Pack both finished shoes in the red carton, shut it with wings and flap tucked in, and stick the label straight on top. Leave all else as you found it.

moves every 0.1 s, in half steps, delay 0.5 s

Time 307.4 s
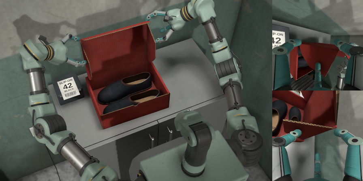C551 R516750533426566508494482598100t500442646i550529647m450529647e585753479 L433751502550566556522428566099t500558647i550471647m450472646e424744411

R499498492508496503500 L507498495m500500499
Lm501500500
hold
Lm501501500
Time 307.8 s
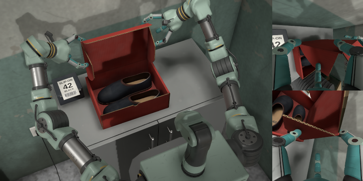C551 R513752531424565504479470593100t500442646i550529647m450529647e585757479 L437752502553565554538425554101t500558647i550471647m447472647e423748410

Lm501501500
Rt500499500
R501498496t500499499 L502500497m502502500
R504500485504502501500 L506502487504500501500
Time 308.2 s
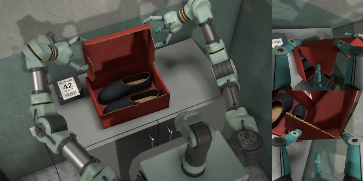C551 R513752530423564505477465591100t500442647i550529647m450529647e585758479 L438752501554563556540423549101t500558647i550471647m448470647e422749409

R509504472508502503500e514536496 L512506471509500502500m502502500
R517512450515500507500e531566489 L521512450516500505500
R524520427521500509500e546592480 L530520429522500507500
R530530414525500510500t500498500 L534530415525500510500e466614433
R532538408527500511500 L536538409528500509500
R532546411529500512500 L538546410530500511500
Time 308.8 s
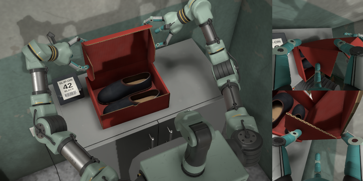C551 R514752529423563506478464590100t500442646i550529647m450529647e587760479 L438752500553563557540422548100t500558647i550471647m449471646e421752408

R530556414529498512500 L536556416530500511500
R527564420529498512500e538618438 L535564420530500511500t500499500m498502500
R525570426529498512500e529620431 L530570427530502511500m497502500
R524570435525498510500e519612428 L523566432527502511500
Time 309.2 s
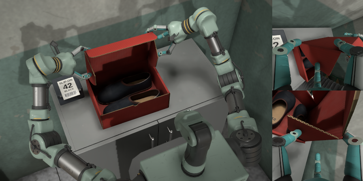C551 R517756518420558514480452585100t500442646i550529647m450529647e595775475 L442756489550558564544419539099t500559646i550471647m452471646e415767398

R521564445522498507500e512596433 L517554437524504511500m496501500
R515548461512494501500t500500501 L500518439517508511500
R511530476504490495500 L489482440507512511500m497501501
R509512489493486489500t500501500 L491452437500516513500
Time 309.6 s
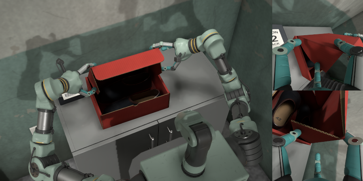C551 R522766506416550522483438577101t500441646i550529647m450529647e603792467 L447766477547550573549417526099t500559646i550471647m452471646e413785384

R508502496488484486500 L508436432494520513500m499500500
R506496499485482483500t500505500i494495500m505497500 L539428424492524517500m502499499
R506494499484480482500t500508500i489492500m510494500 L570426418489526517500e474432517
R507494501484480482500t500508500i489491500m510494500 L596430417489528517500e484432536
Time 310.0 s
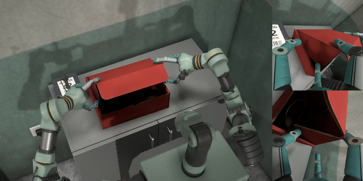C551 R524774499415546524483431570102t500441647i551531647m450529647e606804458 L448771468546545576555418515100t500558646i550471647m449471647e413793373

R509494502482480484500i492493500m506497500 L611440424489526517500e495436552
R509494502484482485500 L626460449492524514500e513448574
R507494501486484486500t500492500i507502500m491505500 L637480475493520512500e529460592
R506494502488486486500i508502500 L648498499494516511500e549474612
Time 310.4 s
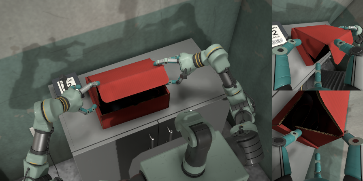C551 R525775499417554513471438573094t500445647i549530647m454527647e609797463 L452761457551551569563423511100t500558646i550471647m449471646e407783372

R506494502490486487500i508502500 L653508513495514509500
R504494501489486489500 L658514520497512508500
R503494500489486489500i501500500 L658514523497512508500
R503494500489486489500i499499500 L658516523497512508500
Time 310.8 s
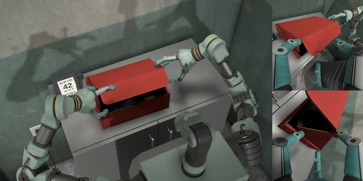C551 R526774499421562500459447574086t500449647i545528647m458525647e610788467 L470754448554559560570429507100t500558646i550471647m450471646e408774381

R503492500489488489500i498499500 L655514523497510508500e600480609
R503494500490488490500i497498500 L642514520498510506500e601484595
R503494500492490491500 L623512518498508506500e593486579
L585508511
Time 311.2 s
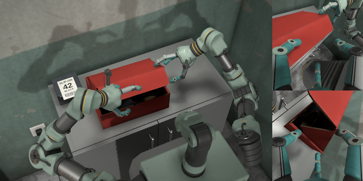C551 R527774499427567489449456574101t500442647i552530647m451529647e609782470 L497757451556563554574433503100t500558646i550471647m450471646e418770400

R500496497498496496500 L552504505499504502500
Ri498498500
hold
Ri498497500
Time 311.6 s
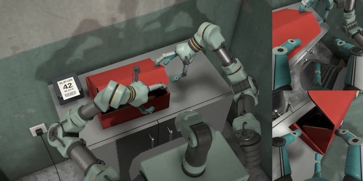C551 R528774499431570481442463573100t500442647i551530647m450529647e608777472 L518760455556566550576435501100t500558646i550471647m450471646e433767416

Ri498497500
hold
Ri498497500
hold
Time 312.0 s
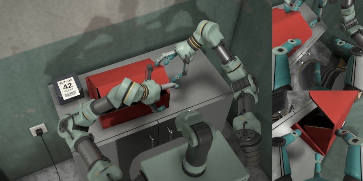C551 R528774499432571479441464572100t500442647i551530647m450529647e608775473 L523760456556567549577436500100t500558646i550471647m450471646e438766419

hold
Ri498496500 L498498496
L495498496
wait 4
L498506499
R500496497500500500500 L498514503
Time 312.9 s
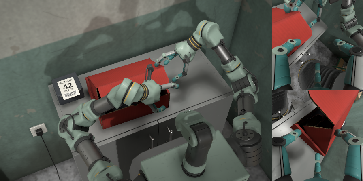C551 R528774499432570479441464572100t500442647i550529646m450529647e608775473 L523760456556567549577436500100t500558646i550471647m450471646e437766419

R501488506497502500500 L495526506
R502478514493508502500 L495530509
R504458534485516506500i498497501 L495530506
R505442552477524510500i500501501 L496524505
R501434570470530512500i501502500 L499516502
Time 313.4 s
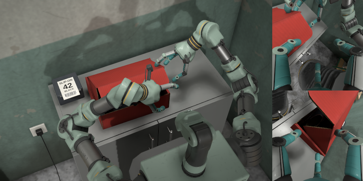C551 R528774499432571479441464572100t500442647i550529646m450529647e608775473 L522761456556567549577436500100t500558646i550471647m450471646e437767419

R493438576467534512500t500496500i505504500m496502500e465460516 L500510500
R477464574464536513500t500488500i512508500m489506500 L498506499i500499499
R460492570463538514500t500488500i513508500m487507500 L498504499
R444520568463540514500t500490499 L498504499
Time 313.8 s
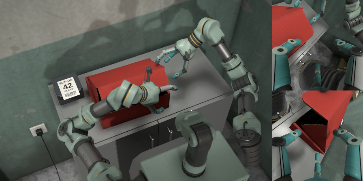C551 R528769503429568479446468578098t500442647i549526647m450529647e607772474 L522765457556567549577436500100t500558646i551472647m450471646e436771417

R434538565466540514500 L498504499i499498500
R428548563466540514500t500497500 L497504500
R426554561466538514500 L497504500i499497500
R426554559466538514500 L497504500
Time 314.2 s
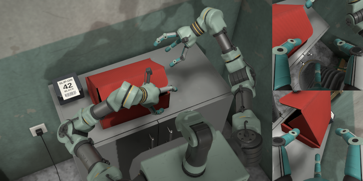C551 R526762515421559481464481591120t500432647i559534647m441534647e602767476 L522767458556567549577436500099t500558646i551472646m450471646e436772417

R427554554466536514500 L498504499
R432552538471532511500 L497506500i500496501
R438550517477526510500 L499506502
R449546493487518507500 L496512505
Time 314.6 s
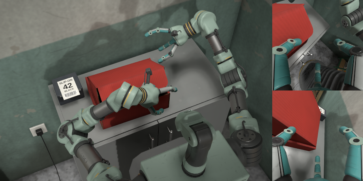C551 R515769526414550488484497599129t500427646i563536647m437536647e593771476 L522768458556567549577436500099t500558646i550472646m450471646e436773417

R460538476 L495518509
R474528472 L492530517
R484518475504502501500 L490540525
R492508481507498501500 L488544529i501497500
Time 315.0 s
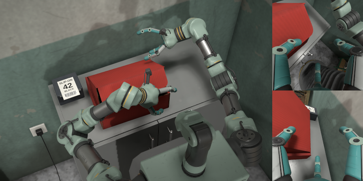C551 R503778533409542495502515599130t500427647i563536647m437536647e585775476 L521769459556567549577436500099t500558646i550471647m450471646e436773416

R497504488 L489540527i502497500
R499500492506498499500 L491528521e504532488
R499500494503498500500m500500499 L494518513i504497499e503522492
Le504516495
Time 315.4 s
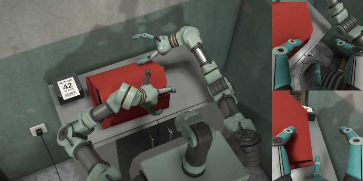C551 R499783530409541498505516599130t500427647i563536647m437536647e585782473 L520774461556567549577436500099t500558646i548471647m450471646e435777415

R500498497 Li504496499
Rm499500500 Li505496499
hold
Rt500501500
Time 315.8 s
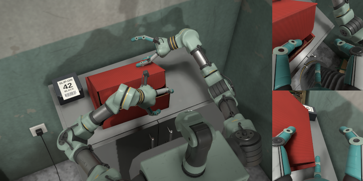C551 R499783529409541498504513599130t500427647i563536647m437537647e585783473 L519778464556567549577436500098t500558646i548472647m450471646e435781413

Li505495499
Li505495499
Rm500499500 Li505495499
Li505495499
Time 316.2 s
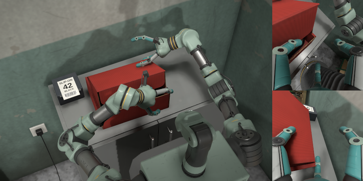C551 R499783529409541498503513599130t500427647i563536647m437537646e585783473 L519779465556567549577436500099t500558646i549472647m450471646e436782412

R498498499t500499500 Li506495499
hold
Rm499499500
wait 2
R498498496503500500500 L498504499
R499500494506498499500m500500501 L500512497
R500500490510496500500 L501524496i504496500
R501502488513494500500m501500500 L503532492i504496500
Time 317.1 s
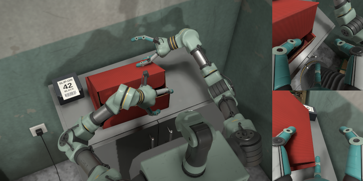C551 R499783529409541498503513599130t500427647i563536647m436536646e585783473 L519779465556567549577436500100t500558646i550471647m450471646e436782412

R501502488516494500500e494512495 L503538492
R501502488516492500500m501499500 L503540492
R503502490514494501500t500498499 L502536494i503497499
R502502491512494501500 L502528494i503498499
R503502492510496500500 L502514491
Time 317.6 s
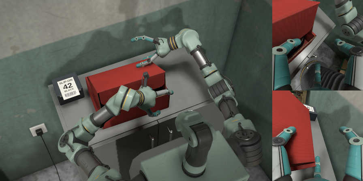C551 R499783529409541498502509600130t500428647i563536647m436537647e585784472 L519782464556567549577436500101t500558646i551470647m450471646e436784411

R502500494508496499500t500497499 L498498486i503499499
R503502492510496500500 L496480476
R503504492513494500500t500496499 L489466466503500500500t500496500i499501500m505502500
R505506491516492500500 L468450462507500501500t500489500i491506500m511506500
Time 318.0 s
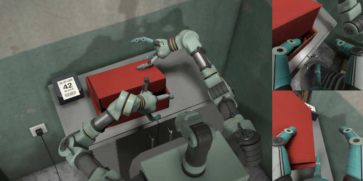C551 R499784527409540498499502600129t500428647i563536647m437537647e585786471 L520788463556567549577436500101t500558646i551469647m450471646e436788409

R505508491518492499500t500495499 L446440462513502500500t500489500i490507500m511506500
R505508491520490498500t500495499 L415440469519502502500t500492500i490507500m511506500e434482448
R504510488521490499500 L392444479522504502500t500493500i490506500m510506500
R504510488524490499500t500495499 L372458488523504503500t500489500i490506500m510506500
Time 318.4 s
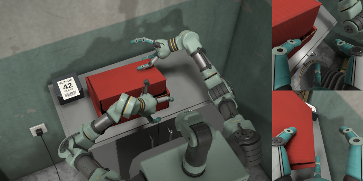C551 R499784527408540498497498600128t500429647i563536647m437536647e585787471 L519787460556567549577436500098t500557646i549470647m450472646e435788408

R506512487524488499500t500494499 L362474498522504502500t500489500i490506500m510506500
R506510489526488500500 L355488503522502502500t500488500i489506500m510506500
R506508489524490499500 L351498508520502500500t500488500i489506500m510506500e440518379
R505504491518492499500 L350502509519502502500t500494500i496502500m503502500e451516385
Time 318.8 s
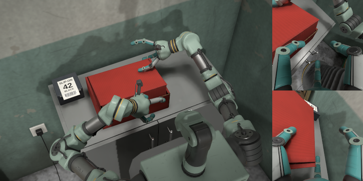C551 R499785526408540498493490599129t500428647i563536647m437536647e586788471 L509779456556563554577436494071t500545647i538478647m464479646e426785402

R505500494514494498500 L350504509519502502500t500493498i491506497m509505497e460512392
R503486500507496501500 L350506509519502502500t500497500i497502500m502501500e466506402
R502470501503498500500 L350506509519502502500t500494498i492505497m507504497e472502412
R499452502501498498500t500498500 L349506511519502502500t500486494i483510491m517509492e479500427
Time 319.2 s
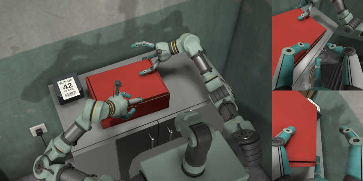C551 R500786524409540498488477596130t500426646i563536647m437536647e586790470 L484776456557556560577438485039t500528647i524486647m477487646e414786384

R494440498504498498500t500506501i497499500m503498500 L349506511519500502500t500499500i498501500m501500500
R490446487512492494500t500515501i490495500m510495500 L352510511519500502500t500495498i493504497m507504497
R486462476522484492500m510495500 L356516514519502502500t500507504i510494505m490495505
R484476465531478489500t500509500i491495500m510495500 L365532523522502502500i508495504
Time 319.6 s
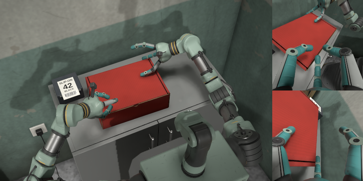C551 R500785524409541498486473595132t500423646i563536647m437536647e586790470 L464777458557551564578441479029t500524646i519489646m481489645e408787368

R482486458536474487500t500505500i491494500m510494500 L373550532522502502500
R482492455538472487500t500504500i491494500m510494500 L381568541523502503500
R480494454541472487500t500506500i491494500m510494500 L389576545523502503500
R480494454541470487500t500508500i490494500m510494500 L400578543523502503500
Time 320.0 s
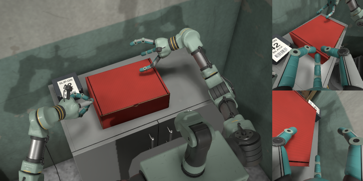C551 R498777522410544496480468593110t500437647i554532647m446532647e585784472 L438779461557545569578444472019t500520645i514492644m486492644e405786359

R482494452541472487500t500509500i490495500m510494500 L412572540520500503500
R485494458537474488500t500508500i490494500m510494500 L435554530516500502500
R487496464530478491500t500508500i489494500m511494500 L458536521510500503500
R493496474521484493500t500511500i489494500m511494500
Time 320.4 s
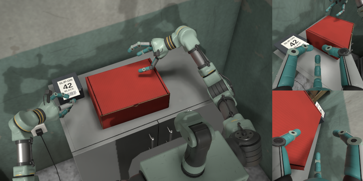C551 R495777517414550493467454582091t500442647i545526647m456526647e584783473 L421787466558538572577447465029t500523646i520489647m480489646e406789360

R495496483t500512500i489494500m511494500
R500498490507496498500t500512500i489494500m511493500
Rt500513500i488493500m511493500
Rt500513499i494497499m505497499
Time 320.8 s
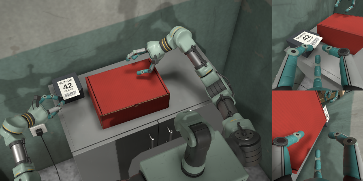C551 R492776510418557493453441566066t500452647i533519647m468519647e582782473 L409797472559531575577451459029t500523647i520488647m480489646e409790366

Rt500513499i495497499m504497499
Rt500503499i496497498m504498498
Rt500507496i486491493m514492493
Rt500504500i499499500m501500500
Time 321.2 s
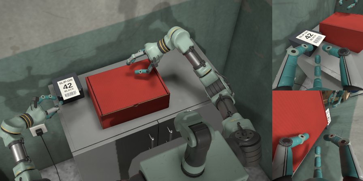C551 R492776508420559493449438560036t500468647i520512647m481511647e582781473 L408798472558531575578453459029t500523647i520488647m480489646e409790367

Rt500502501
R503496500 L503496500
R506496499t500500501i499500500m501500500 L506496499
Rt500509496i487493493m513493493
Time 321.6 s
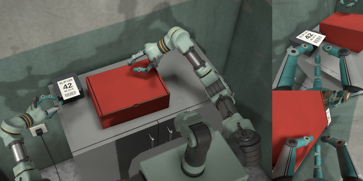C551 R492776508420559493449438560017t500478645i512507645m488507645e582782473 L408798472558531575578453459029t500523647i520488647m480489646e409790367

Rt500502501i501501501m499500501 L506496499
Rt500503499i497499499m502498499
Rt500497502i507504504m492504504
Ri505503502m495503502
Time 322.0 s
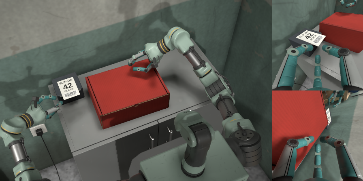C551 R492776508420559493449438560018t500480646i514508646m487508646e582781473 L408798472558531575578453459029t500523647i520488647m480489646e409790368

hold
L508498503
L513500513
L523504526
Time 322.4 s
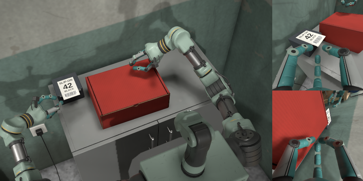C551 R492776508420559493449438560010t500485645i510506645m490506645e582781473 L408798472558531575578453459029t500523647i520488647m480489646e409790368

L535508540
L541510548500498500500
L541508548
L536504538t500495500i495503500m503502501
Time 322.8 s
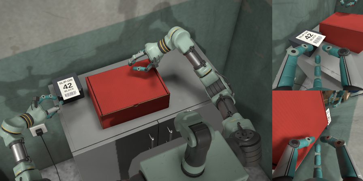C551 R492776508420559493449438560018t500483646i515509647m485508646e582781473 L409798474558531575578453459029t500523647i520488647m480489646e409790368

L528500529
L519500518t500495500m504502500
Lt500497499i496503498m504502498
Lt500493497i490506495m510505495
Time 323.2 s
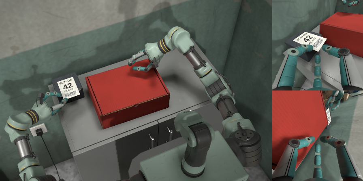C551 R492776508420559493449438560018t500483646i515509647m485508646e582781473 L414800480558531575578452459029t500523647i520488647m480489646e412792373

L503496500t500499500i500500501m501500500
Lt500501501i503498501
Lt500503502
Li502499501
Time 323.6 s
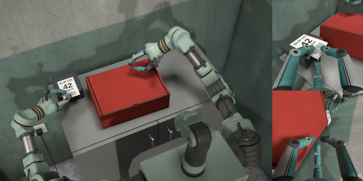C551 R492776508420559493449438560018t500483646i515509647m485508646e582781473 L417800484558531576578452460019t500517646i515491646m484491646e413792376

Lt500496500i497502500m503502500
Lt500495500
Lt500495500i496502500m504502500
Lt500495500i496502500m504502500
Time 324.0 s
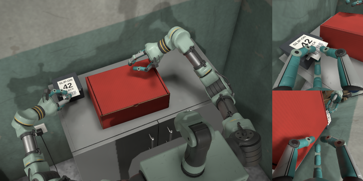C551 R492776508420559493449438560018t500483646i515509647m485508646e582781473 L417800484558531576578452460016t500516646i514492646m486492646e413792376

Lt500495500i496502500m504502500
Lt500495500i496502500m504502500
Lt500495500i496502500m504503500
Li495503500m504503500
Lt500495498i494503497m506504497
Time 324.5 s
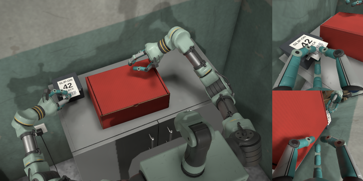C551 R492776508420559493449438560018t500483646i515509647m485508646e582781473 L417800484558531576578452460009t500511647i511494646m489493646e413792376

Lt500486491i482510487m518510487
Lt500478484i473515476m528516476
Lt500476482i471517473m530518473
R501496498501498498500 L502494497t500478485i473515478m527516478
